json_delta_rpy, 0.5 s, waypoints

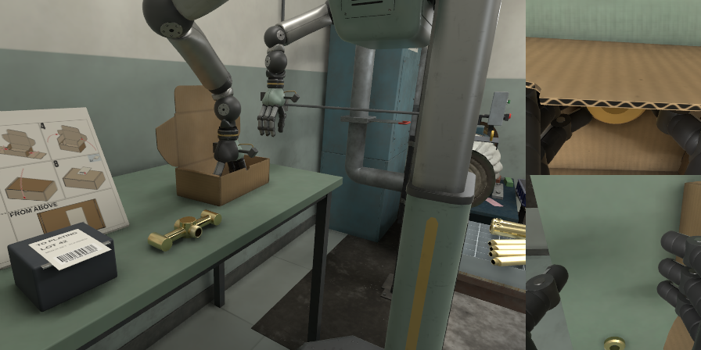R 455 -228 164, 0 0 -100, -2 100 0, 75, tips 0 -47 145, 23 45 147, 0 45 146, -23 45 146. L 440 54 23, -1 0 -100, -1 100 0, 53, tips 0 37 145, 23 -23 147, 0 -33 146, -23 -25 146. Base. Camera -155 791 336, 52 -81 -28, -84 -55 2

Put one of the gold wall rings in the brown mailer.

{"right": {"position": {"x": 0.0, "y": 0.0, "z": -0.1}, "thumb": {"thumb_x": 0.0, "thumb_y": 0.9, "thumb_z": 0.0}, "index": {"index_x": 0.0, "index_y": -0.1, "index_z": 0.0}, "middle": {"middle_x": 0.0, "middle_y": 0.5, "middle_z": 0.0}}, "left": {"position": {"x": 0.0, "y": 0.5, "z": -3.1}, "grip": 0.40, "thumb": {"thumb_x": 0.0, "thumb_y": 0.4, "thumb_z": 0.1}, "index": {"index_x": 0.0, "index_y": 0.4, "index_z": -0.2}, "middle": {"middle_x": 0.0, "middle_y": 0.3, "middle_z": -0.1}, "ring": {"ring_x": 0.0, "ring_y": 0.5, "ring_z": -0.3}}, "base": {"forward": 0.0, "left": 0.1, "turn_left": 0.0}}
